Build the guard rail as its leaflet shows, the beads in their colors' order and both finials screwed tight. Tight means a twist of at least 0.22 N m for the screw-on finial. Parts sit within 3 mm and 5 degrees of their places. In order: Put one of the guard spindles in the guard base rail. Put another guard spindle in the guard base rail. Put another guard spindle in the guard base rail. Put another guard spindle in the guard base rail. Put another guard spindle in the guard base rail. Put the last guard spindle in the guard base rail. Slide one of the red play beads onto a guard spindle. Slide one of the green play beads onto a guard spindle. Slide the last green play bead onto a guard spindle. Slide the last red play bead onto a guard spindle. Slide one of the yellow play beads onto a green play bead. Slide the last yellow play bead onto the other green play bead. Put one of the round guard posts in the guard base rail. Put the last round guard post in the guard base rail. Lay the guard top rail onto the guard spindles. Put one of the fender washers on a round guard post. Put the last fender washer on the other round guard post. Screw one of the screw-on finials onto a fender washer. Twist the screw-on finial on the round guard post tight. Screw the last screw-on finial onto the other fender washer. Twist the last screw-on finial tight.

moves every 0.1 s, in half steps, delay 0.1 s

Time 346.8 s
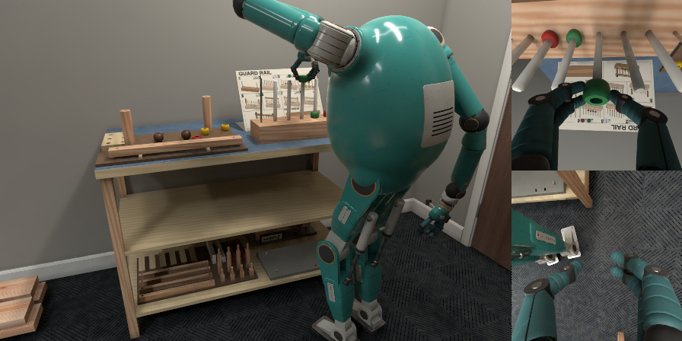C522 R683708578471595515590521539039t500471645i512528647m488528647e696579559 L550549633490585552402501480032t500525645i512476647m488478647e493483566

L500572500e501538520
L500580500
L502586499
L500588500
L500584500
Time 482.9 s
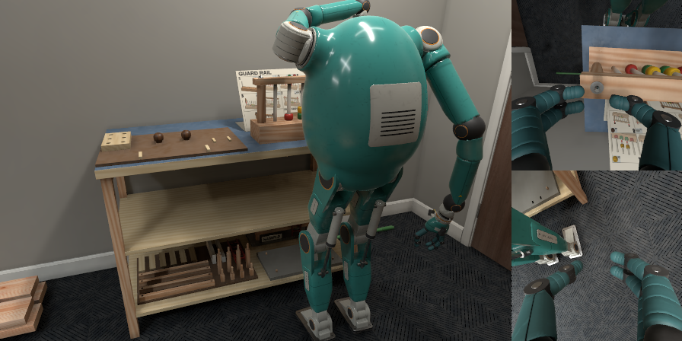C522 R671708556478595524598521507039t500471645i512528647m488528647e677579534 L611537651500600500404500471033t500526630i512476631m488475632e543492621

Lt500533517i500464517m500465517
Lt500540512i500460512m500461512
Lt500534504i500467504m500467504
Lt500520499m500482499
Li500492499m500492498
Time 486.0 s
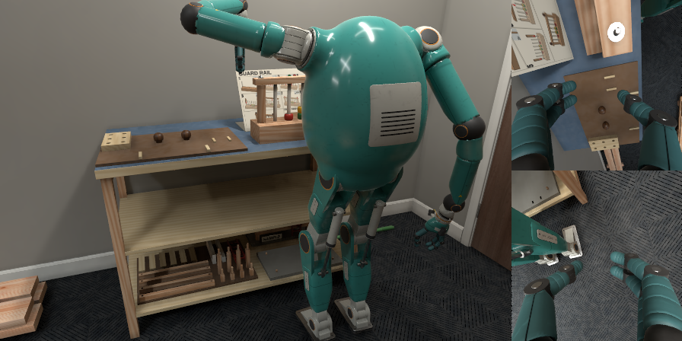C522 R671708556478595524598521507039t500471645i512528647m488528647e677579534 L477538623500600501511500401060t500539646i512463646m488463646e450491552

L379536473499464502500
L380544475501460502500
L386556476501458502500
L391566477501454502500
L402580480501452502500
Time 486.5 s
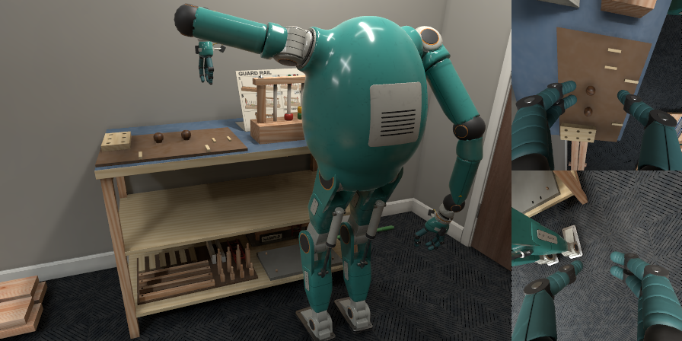C522 R671708556478595524598521507039t500471645i512528647m488528647e677579534 L444550616500600500546500411060t500539646i512463646m488463646e449494542

L415594483501450502500
L432608487501448502500
L450616490501448502500
L472610495501456502500
L489594499501464502500
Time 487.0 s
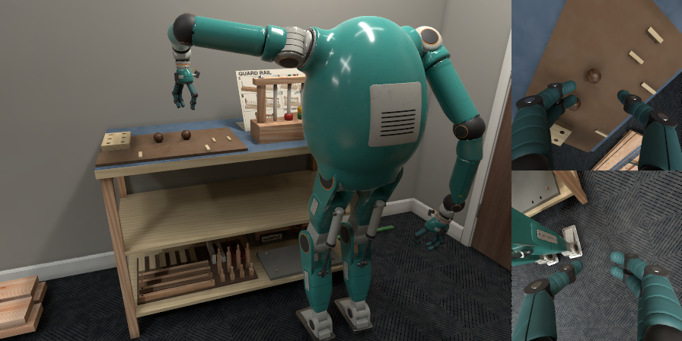C522 R671708556478595524598521507039t500471645i512528647m488528647e677579534 L425577612500600499582500442060t500539646i512463646m488463646e447503544

L498564499502478499500
L500538500502490499500
L500518500
L500508500
L500502500
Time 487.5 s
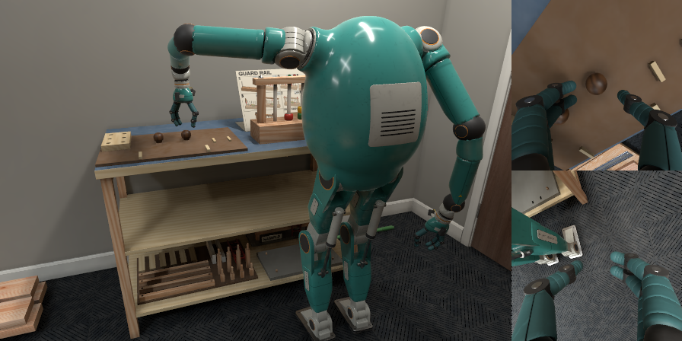C522 R671708556478595524598521507039t500471645i512528647m488528647e677579534 L424590612500600500589500455060t500539646i512463646m488463646e447507546

hold
hold
L502512499
L501528498
L501542498
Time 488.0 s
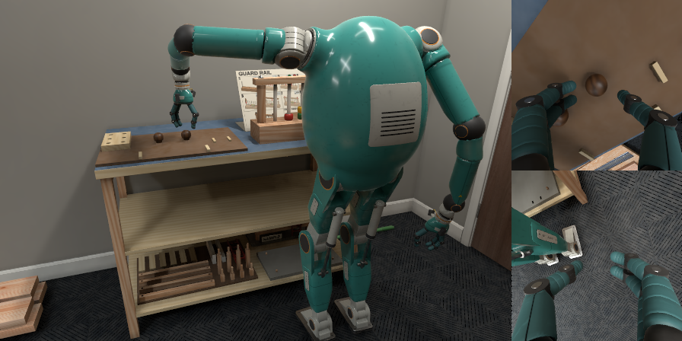C522 R671708556478595524598521507039t500471645i512528647m488528647e677579534 L424594612500600500589500454060t500539646i512463646m488463646e447508546

L500544500500502500500
L500534500
L500520500e501502510
L502508499e501496504
L501502502501500502500
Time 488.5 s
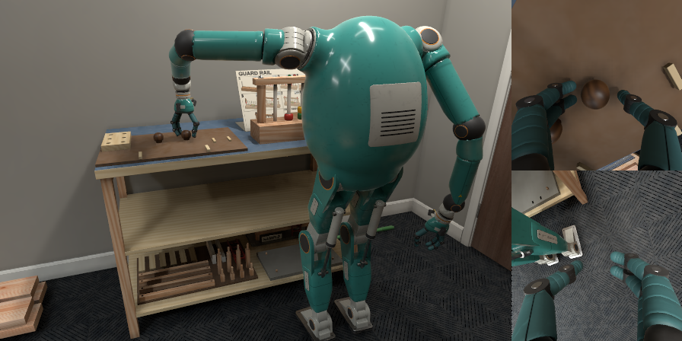C522 R671708556478594524598521507039t500471645i512528647m488528647e677579534 L424600612500600500589500454060t500539646i512463646m488463646e447511548

hold
L500500500t500496500i500504500m500504500
Lt500495500i500505500m500505500
Lt500495500
Lt500495500i500505500m500505500
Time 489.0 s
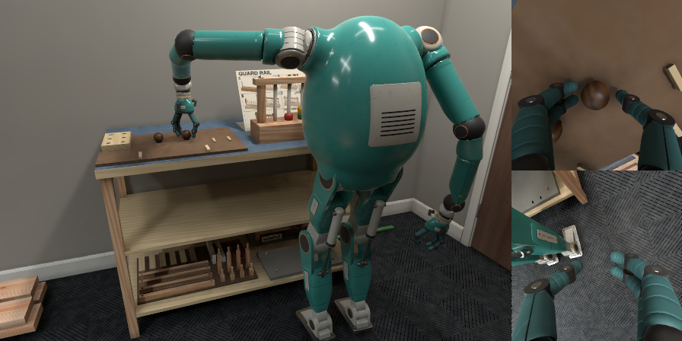C522 R671708556478595524598521507039t500471645i512528647m488528647e677579534 L424601612499600500589501454051t500535646i512467647m488467646e447511548

Lt500495500i500505500m500505500
Lt500494500i500505500m500505500
Lt500494500i500505500m500505500
Lt500494500i500505500m500505500
Lt500494500i500505500m500505500
Lt500499500i500505500m500500501
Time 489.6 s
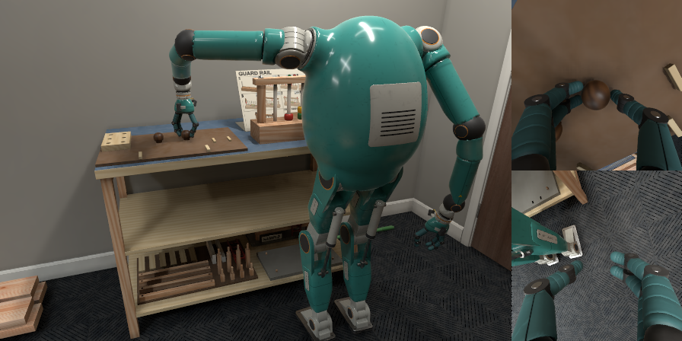C522 R671708556478595524598521507039t500471645i512528647m488528647e677579534 L424601612499600500589501454036t500527646i512474647m488473647e447511548

Lt500496499i500502500m500502500
Lt500491497i500505498m500506498
Lt500489496i500506498m500508497
Li500507498m500508498
Lt500490497m500508498
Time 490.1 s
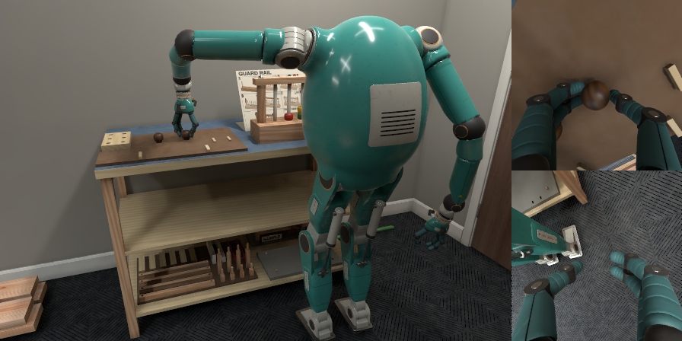C522 R671708556478595524598521507039t500471645i512528647m488528647e677579534 L424601612499600500589501454034t500525645i512475646m488473646e447511548

L500498500i500508498
L500488500m500509498
L500472500
L500448500500498500500
L502424501500494500500
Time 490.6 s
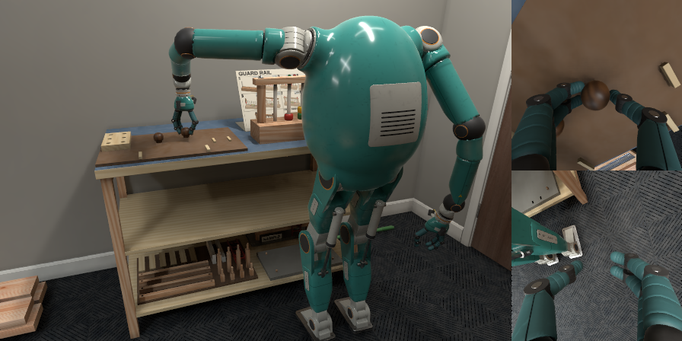C522 R671708556478595524598521507039t500471645i512528647m488528647e677579534 L425595612499600500589501454034t500525645i512475646m488473646e447508546

L509400502500492500500
L517382504500492500500
L531376507499490498500
L546376509499490498500t500488497i500509498m500510498
L561386513500490500500t500487496i500510497m500511497
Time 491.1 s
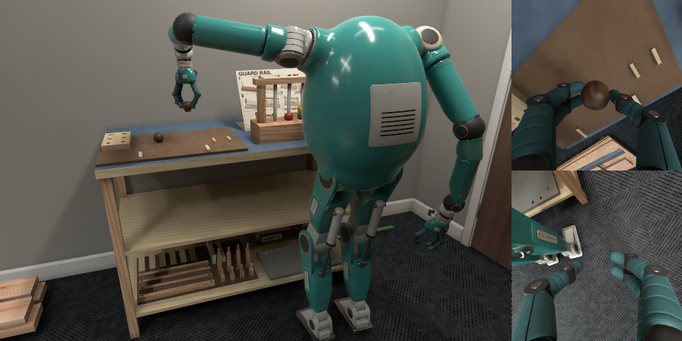C522 R671708556478595524598521507039t500471645i512528647m488528647e677579534 L433561614499600501593501463034t500525645i512475646m488474646e448497541

L572394516500490500500i500511497m500512497
L587406519498490499500
L601418521498490499500e504480524
L609432523499490498500e505482534
L616444524499490498500e505486542
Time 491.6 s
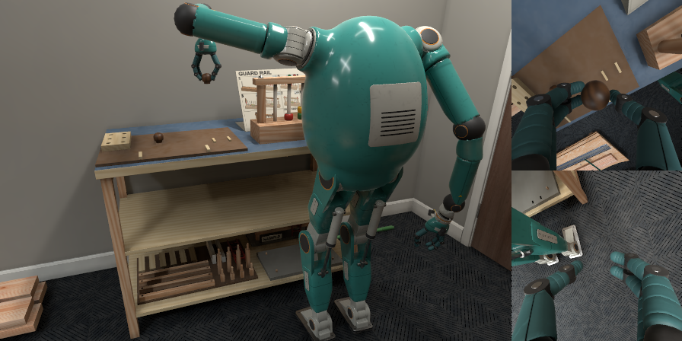C522 R671708556478595524598521507039t500471645i512528647m488528647e677579534 L459538619499600500596501472034t500525645i512475646m488474646e449492545

L620454525500490500500
L624466526500490500500
L627472527499492498500
L629480527499492498500
L629488527499492498500
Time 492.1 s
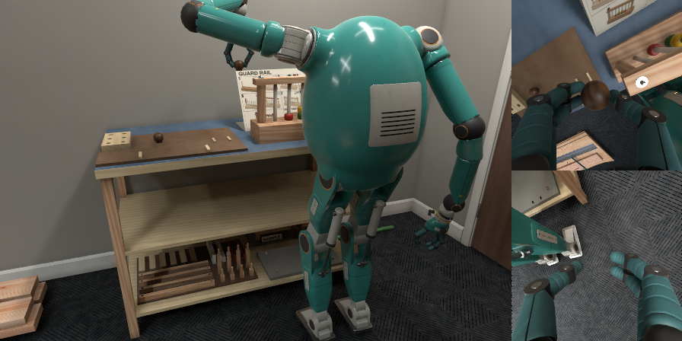C522 R671708556478595524598521507039t500471645i512528647m488528647e677579534 L494530626499600500598501480034t500525645i512475646m488474646e453489563

L629492527499492498500e536486590
L631492526499492498500
L631492526502492499500
L631496526501492498500
L629494527499492498500
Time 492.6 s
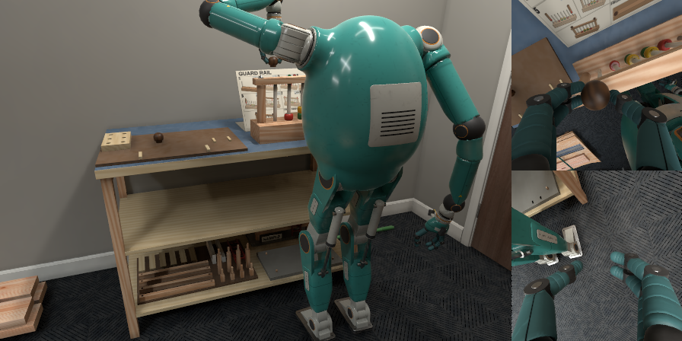C522 R671708556478595524598521507039t500471645i512528647m488528647e677579534 L525529632500600501599500486034t500525645i512475646m488474646e466486589

L629494527499492498500
L631494528
L631494526502496499500
L629494527502494499500
L629494527
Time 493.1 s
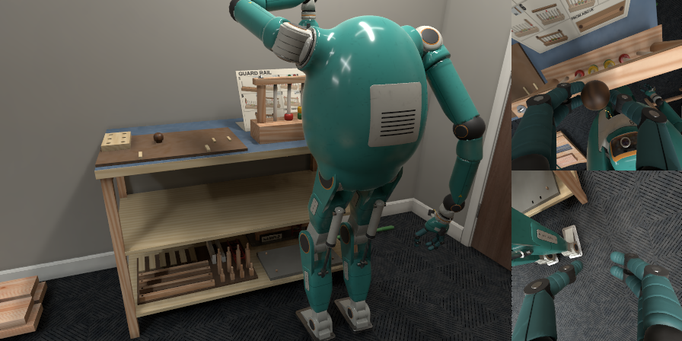C522 R671708556478595524598521507039t500471645i512528647m488528647e677579534 L561527639500600500600500492034t500525645i512475646m488474646e493481610

L631496526499496498500e618482542
L631498526499494498500
L629498527502492499500
L624500524502492499500
L615502522502492499500
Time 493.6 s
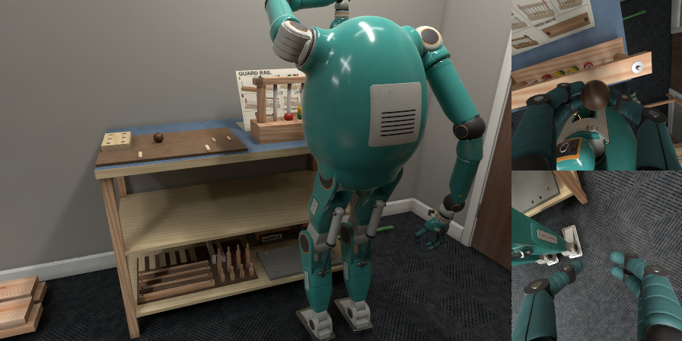C522 R671708556478595524598521507039t500471645i512528647m488528647e677579534 L596526646500600500600500498034t500525645i512475646m488474646e528478618

L589508518502490499500
L562512515501490498500
L531514508501492498500
L509516504
L500512500
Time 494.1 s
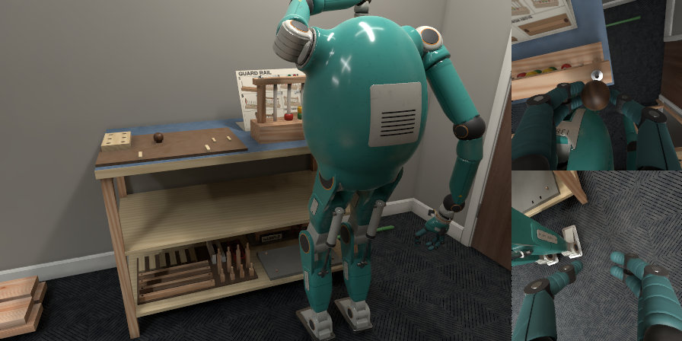C522 R671708556478595524598521507039t500471645i512528647m488528647e677579534 L611530649500600501600500505034t500525645i512475646m488474646e544481617

L498506501
hold
hold
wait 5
L501502502
L501506504
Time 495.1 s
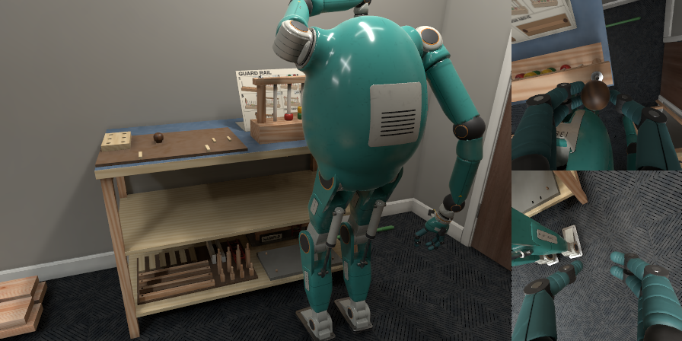C522 R671708556478595524598521507039t500471645i512528647m488528647e677579534 L610531649500600501600500505034t500525645i512475646m488474646e543481617

L501510504
L502510506
L502510506
L502510506
L502510506
